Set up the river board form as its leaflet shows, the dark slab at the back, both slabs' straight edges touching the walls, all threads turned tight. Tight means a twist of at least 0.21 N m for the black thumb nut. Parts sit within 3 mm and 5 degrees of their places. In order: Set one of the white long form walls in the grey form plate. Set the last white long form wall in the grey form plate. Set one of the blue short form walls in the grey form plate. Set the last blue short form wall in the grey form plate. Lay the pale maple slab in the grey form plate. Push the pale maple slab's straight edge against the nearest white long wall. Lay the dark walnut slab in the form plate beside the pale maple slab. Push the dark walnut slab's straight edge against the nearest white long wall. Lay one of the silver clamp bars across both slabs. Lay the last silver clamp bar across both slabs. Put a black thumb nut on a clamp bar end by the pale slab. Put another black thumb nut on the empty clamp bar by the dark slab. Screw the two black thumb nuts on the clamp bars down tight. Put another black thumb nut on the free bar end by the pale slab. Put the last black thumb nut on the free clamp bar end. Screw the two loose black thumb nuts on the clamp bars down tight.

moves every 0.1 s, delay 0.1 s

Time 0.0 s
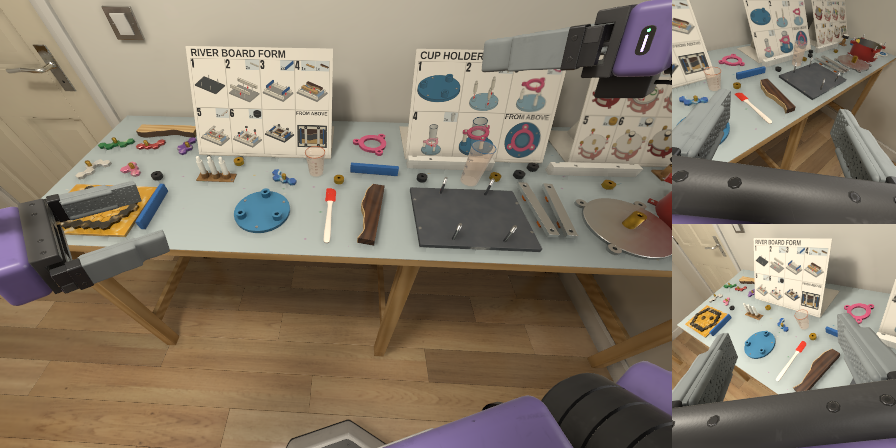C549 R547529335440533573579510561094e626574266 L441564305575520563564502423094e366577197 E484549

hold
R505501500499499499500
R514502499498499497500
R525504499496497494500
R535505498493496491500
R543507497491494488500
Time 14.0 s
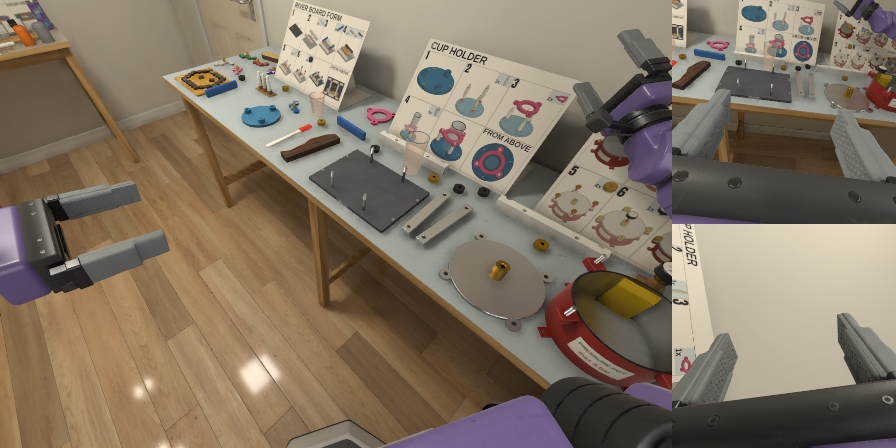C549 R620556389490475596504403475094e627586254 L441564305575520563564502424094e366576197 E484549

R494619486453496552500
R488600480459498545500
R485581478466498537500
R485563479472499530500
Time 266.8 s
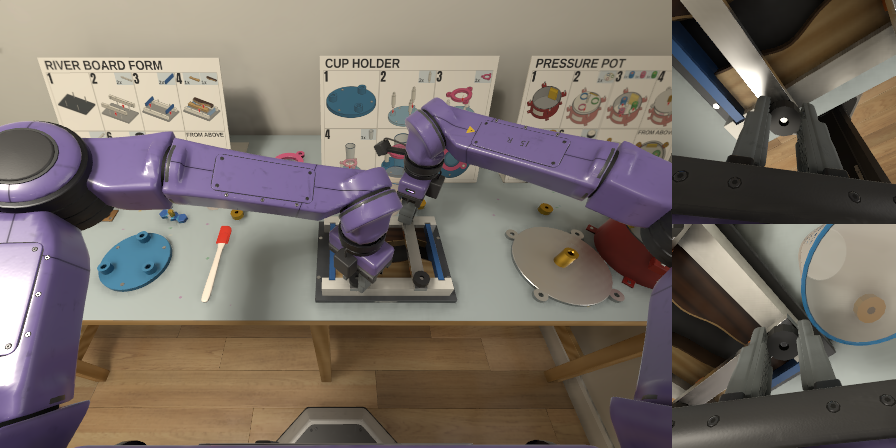C551 R537623348500600499549501587027e598559291 L507623308501600500572499431027e425550300 E500552

R500499500501512500500 L499500500500512500500
R500499500501533500500 L499500500501532500500
R500499500501554500500 L499500500501553500500
R500499500501567500500 L499500500501567500500
R500499500501573499500 L499500500501574500500
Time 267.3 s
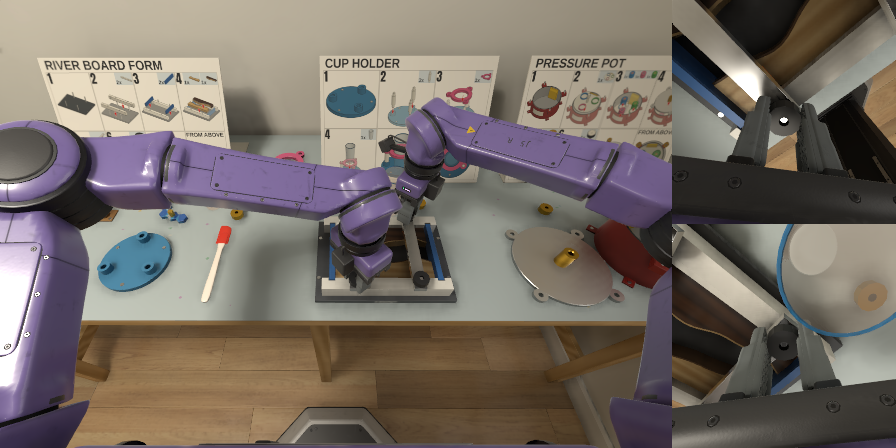C552 R537623348500600499568501573027e598560291 L507623308501600500555499417027e425550299 E500552

R500500500501575499500 L499500500501576500500
R500500500501577499500 L499500500501577500500
R500500500501577499500e502512501 L499500500501577500500
R500500500500565499500 L499500500501566500500
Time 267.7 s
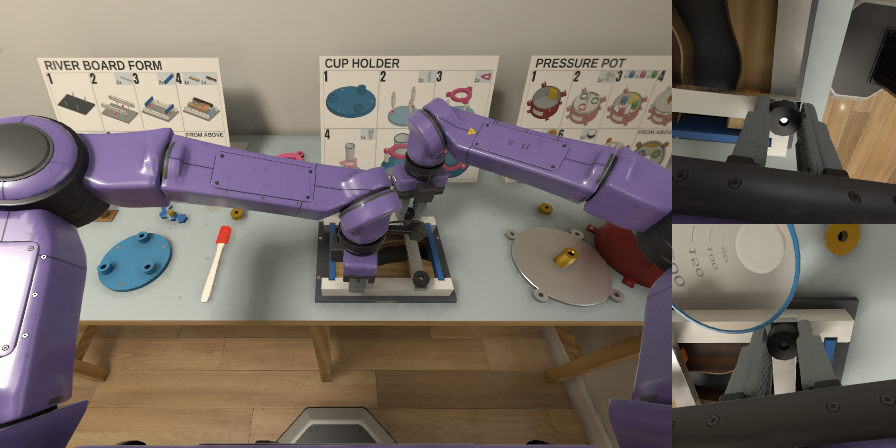C552 R537623348499600499600501507027e598562291 L507623308500600499483500401027e426548299 E500552

R500499500500544499500 L499500500500545500500
R500499500500524499500
hold
hold
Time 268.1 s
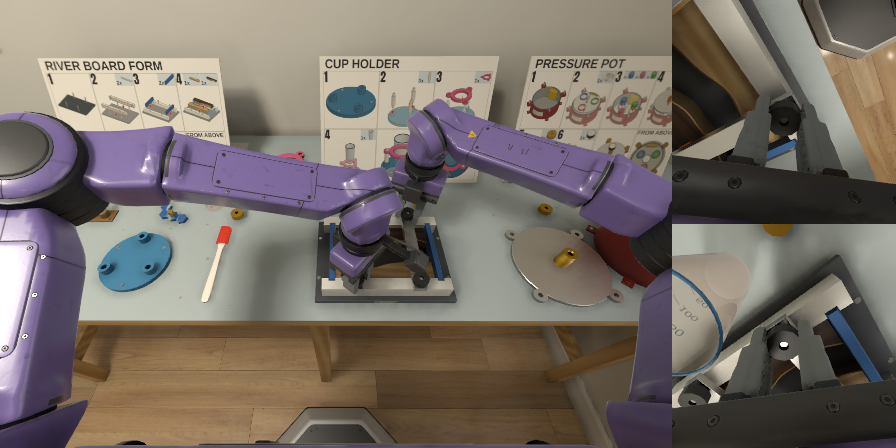C551 R537623348499600500589501453027e599565292 L507623308500600499434500425027e426547299 E500552

hold
hold
hold
R500499500500500499512 L499500500500500500512
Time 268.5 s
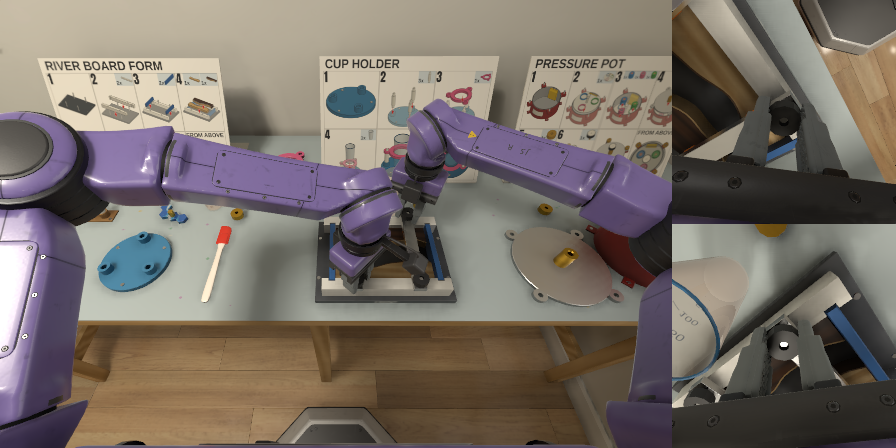C551 R537623348499600500587501450027e599565292 L507623308500600499431500427027e426547299 E500552

hold
R500500500
L500500500
R500501500500488500500 L501500500501489500500
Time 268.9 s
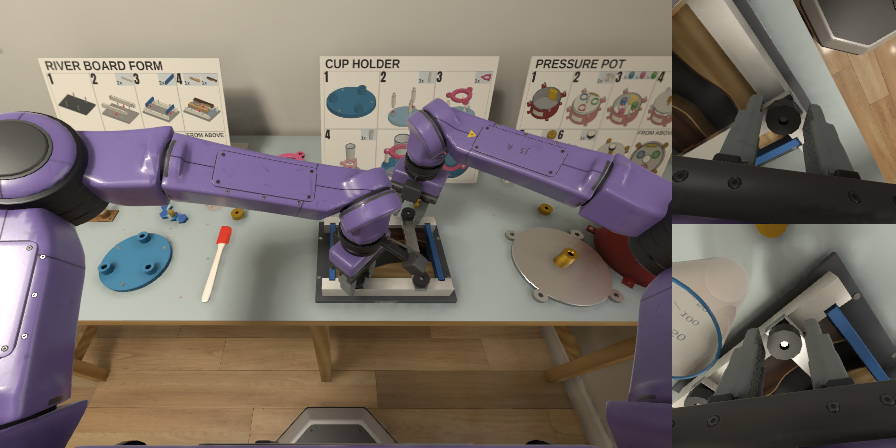C551 R537623349500600500587500450039e599565292 L507623308500600499431500427039e426547299 E500552

R500500500500467500500 L501499500501468500500
R500500500500446500500 L500499500500447500500
R500499500500433500500 L500499500500433500500
R500500500500427500500 L499500500500426500500
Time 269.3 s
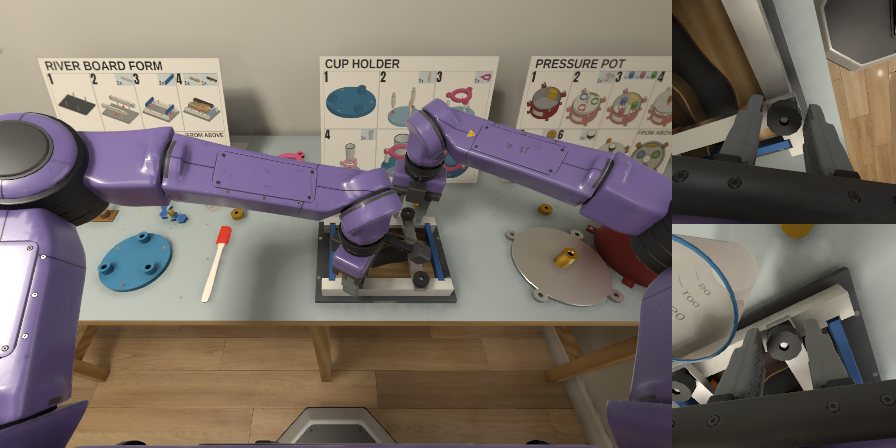C551 R537623349500600500598500481039e599564292 L507623308500600500457500410039e426547299 E500552

R500500500500425500500 L500500500500424500500
R500500500500424500500 L500500500500424500500
R500499500500423500500 L500500500500424500500
R500500499500435500500 L500500500500435500500
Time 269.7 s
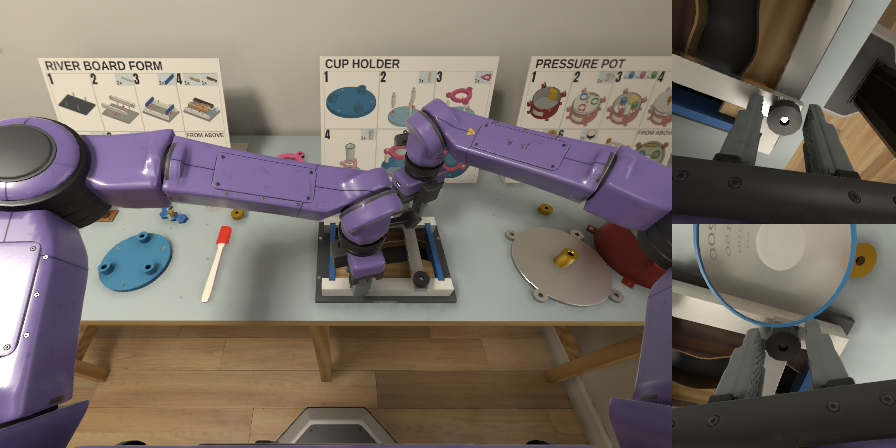C551 R537623349500600500584500554039e598561291 L507623308500600500532500405039e426549299 E500552

R500500500500456500500 L500500500500456500500
L500500500501476500500
hold
R500499500500497500461 L500500500500497500461
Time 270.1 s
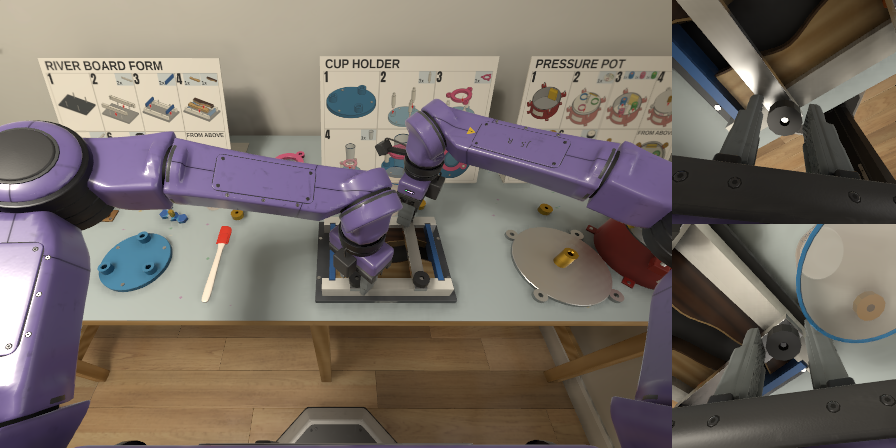C551 R537623349500600500551500586039e598559291 L507623309500600500572500430039e425550300 E500552

hold
hold
L500500500500500500500
R500499500500511500500 L500500500500512500500
R500499500500532500500 L500500500500533500500
